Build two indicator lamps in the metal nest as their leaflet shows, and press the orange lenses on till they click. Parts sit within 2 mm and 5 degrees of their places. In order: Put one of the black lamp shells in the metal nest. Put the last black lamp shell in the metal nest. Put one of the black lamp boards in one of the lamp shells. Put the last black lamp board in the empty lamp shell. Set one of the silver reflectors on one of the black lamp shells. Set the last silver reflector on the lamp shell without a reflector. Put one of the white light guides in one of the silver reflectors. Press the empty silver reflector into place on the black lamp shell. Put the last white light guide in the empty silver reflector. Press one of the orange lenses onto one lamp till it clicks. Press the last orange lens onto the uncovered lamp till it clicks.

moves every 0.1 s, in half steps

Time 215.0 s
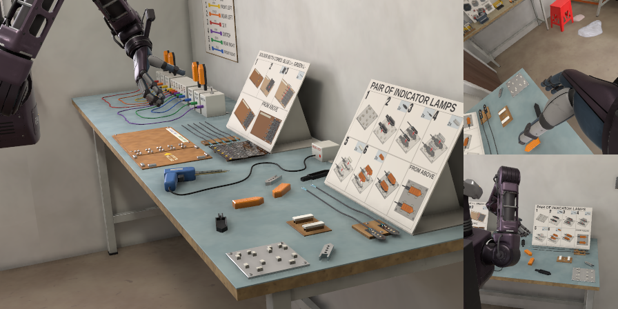C515 R459572678580558485455542422081t513490603i518589604m503590605r489590602l476588586e409496661

R499500501
hold
Ri501500500r500491501l500498501
Rm501500500r500464495l502480506
Ri502500500m502500500r502447473l505455497
Rr502457456l506449473
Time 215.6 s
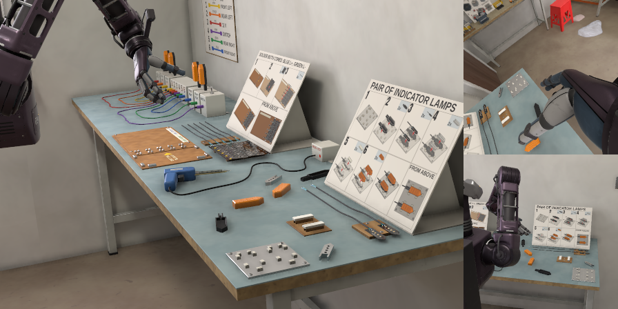C515 R459572678580558485455542422081t513490603i519589604m504590605r489552595l478565591e409496661

Rl503469461
Rr501497482l502490471
hold
Rr500501496l501500495
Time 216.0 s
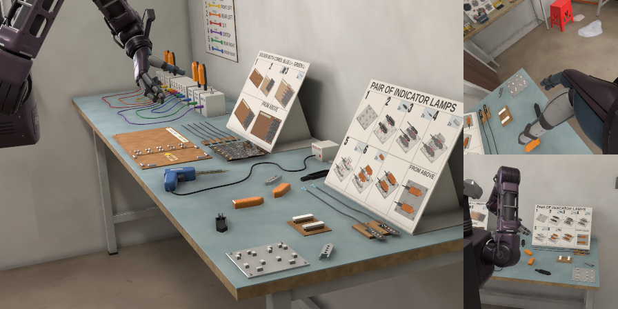C515 R459572678580558485455542422081t513489603i520589604m505590605r492533559l482532554e409496661

B503501504
Rr500500498l500500498 B510502515
Rr500500499l500500499 B520504529
B530507543
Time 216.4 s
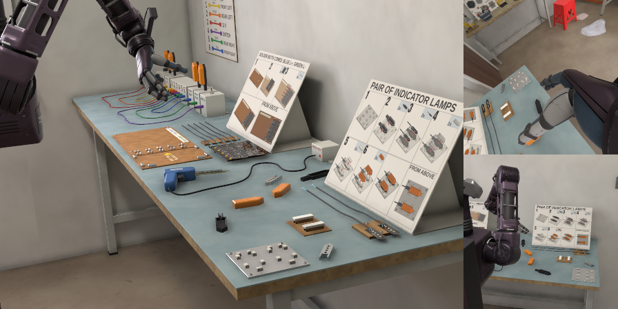C515 R462571684581558489458543420081t513489603i520589604m505590605r492534556l482533550e414496666

B538509554
B544511563
B549513569
B551514572
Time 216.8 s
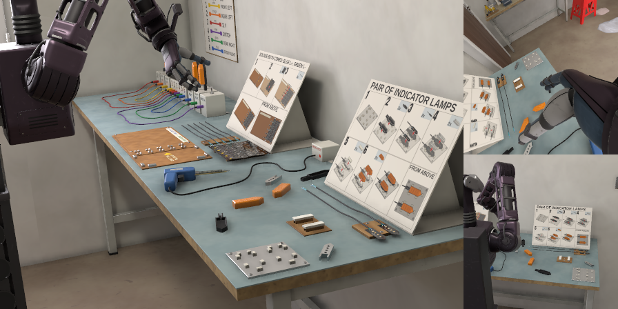C515 R477572714581558504474543413081t513489603i520589604m505590605r492534556l482533550e432496687

B551514573
B547512568
B543511562
B536509553
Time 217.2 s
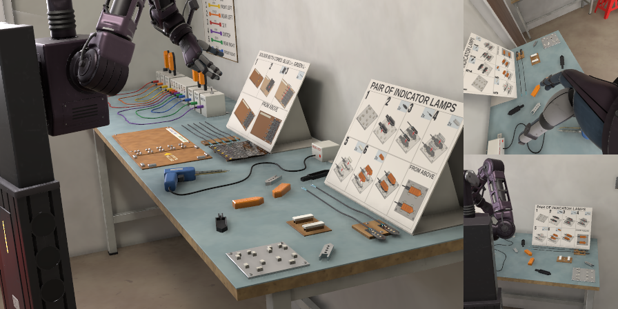C515 R486572752579558520492542410081t513489603i520589604m505590605r492534556l482533550e447496715

B529507542
B520505529
B510502514
hold
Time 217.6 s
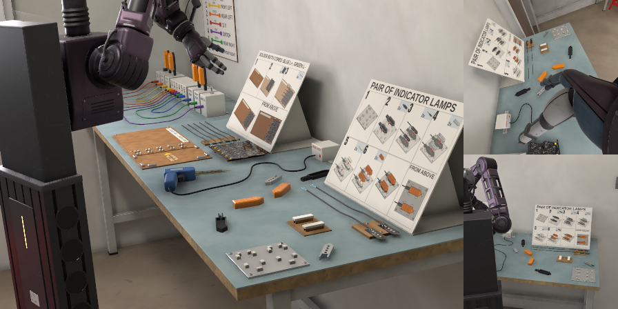C515 R486572769576558528500542409081t513489603i520589604m505590605r492534556l482533550e451496728

hold
hold
hold
hold
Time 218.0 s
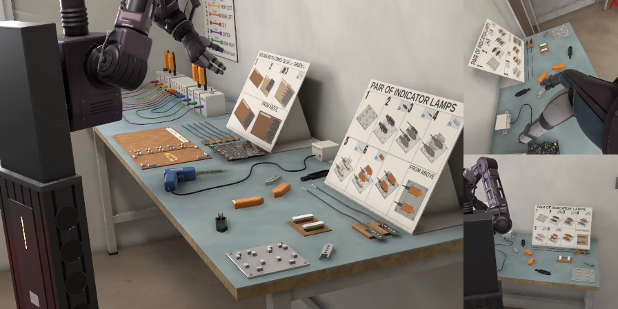C515 R486572767576558528500542409081t513489603i520589604m505590605r492534556l482533550e452496728

hold
hold
R500500497506504508500t500502501i500498501m500498500e526502486
R504504493512508516500t500512501i500485501m500488500e552504469
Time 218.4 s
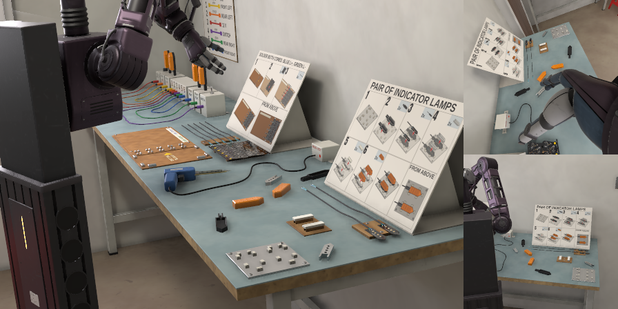C515 R486572768575560528498544410081t513490603i520589604m505589605r492534556l482533550e454496727

R510508485519512527500t500511501i500486501m500488500e567504452
R514512478523516537500t500513500i500489500m500488500
R520516469524520545500t500505500i500501500m500497500
R523522465523526550500t500515500i500494500m500492499r500500499l500500499
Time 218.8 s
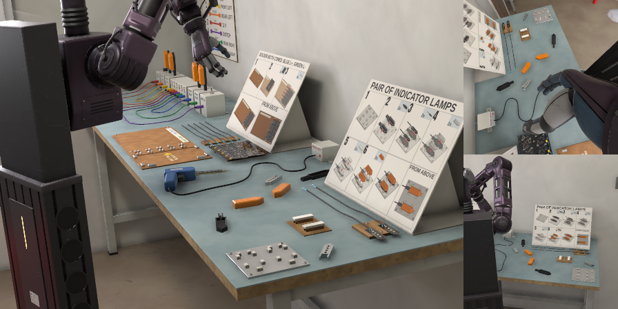C515 R489575763561573530475554420059t513504604i520575606m505576605r492534556l482533550e470498714

R529526462523530550500t500505500i500497500m500495500r500500499l500501500
R534530458521534546500t500502500m500495500r499500500l500500501
R540536455518542543500t500508499i500497500m500495500r500501500l501500500
R544544454515548537500t500498500i500499500m500499500r500500501l500499500e567568425
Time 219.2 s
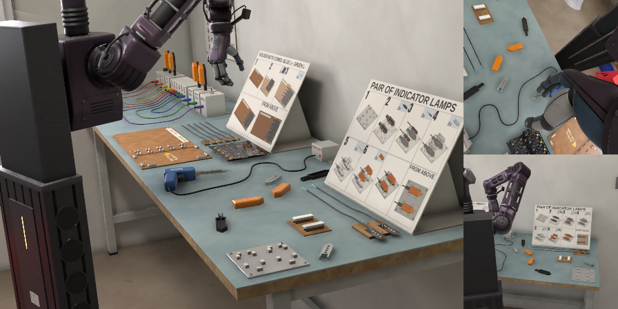C515 R496582754540587529437550440047t513511605i520571606m505569605r491534555l482533550e486508697

R553550456516552527500e561576423
R559552458517556517500t500495500m500502500e552584421
R552546469519558512500e543586425
R546540479520558510500l500501500e531584429
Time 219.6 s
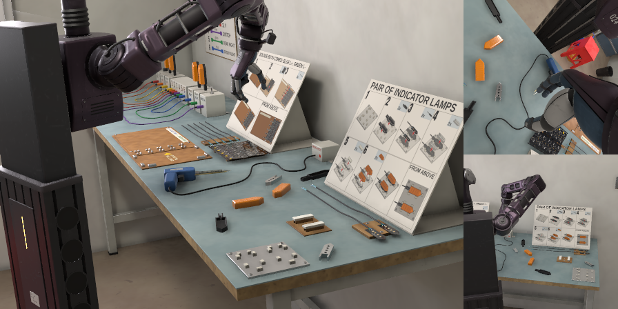C515 R508593745537589525412542478049t513509604i520570606m505570605r492534556l482532550e498526680

R552542484522558509500e523584438
R561550485522558509500e517584445
R567552491520558510500e513580461
R571554499519558514500e510570477
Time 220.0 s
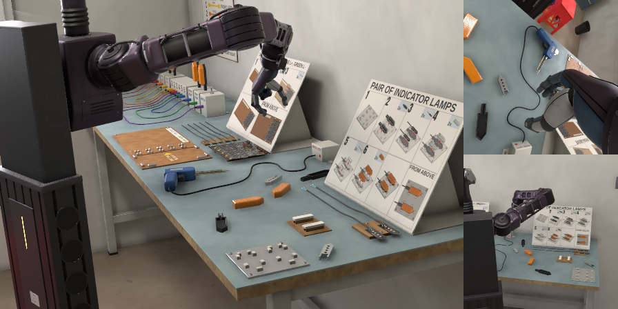C515 R522604742540589522410535525049t513509604i520570606m505570605r492534556l482533550e502544669

R567552506518554519500e508548497
R563550511517554523500
R556546515514552526500
R548542516510548528500
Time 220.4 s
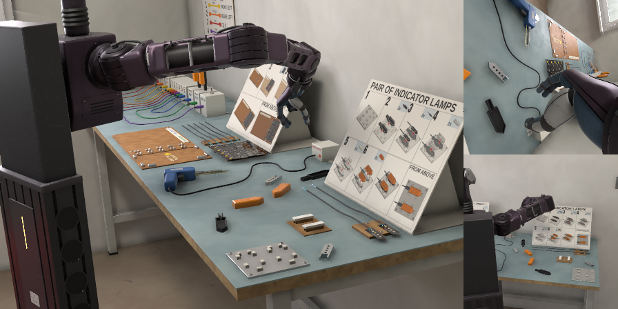C515 R536615743532593517424514563049t513509604i520570606m505570605r492534556l482533550e504553671

R536536514506540524500
R525532511504532520500
R515526510504524514500
R506520505502516507500
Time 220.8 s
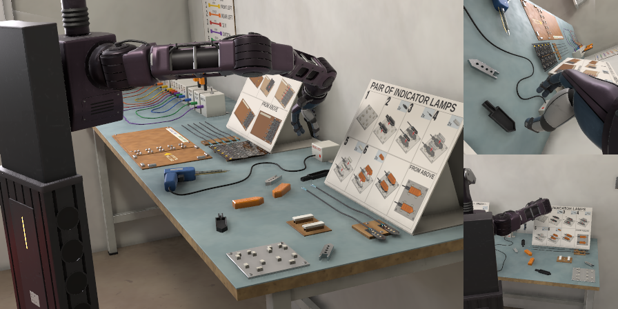C515 R542623745520597513441501581049t513509604i520570606m505570605r492534556l482533550e506558677

R500510503501508501500
hold
R497498500
R497498500500500500500
